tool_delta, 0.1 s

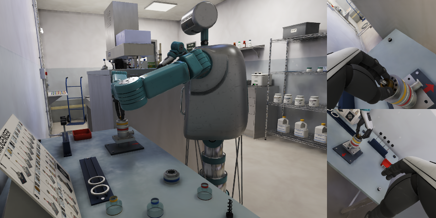R 11 45 1408, 0 100 0, -89 0 -45, 96, tips 15 -12 123, 21 106 124, 4 106 125. L -220 221 1077, 6 100 4, 44 1 -90, 14, tips 16 -32 124, 24 -61 126, 6 -60 125. Base. Camera 393, -1 18 98, 100 3 0

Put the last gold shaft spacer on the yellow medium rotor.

R500500500t500500500i500500500m500500500 L500500502500500500486t501489497i499506498m500504498
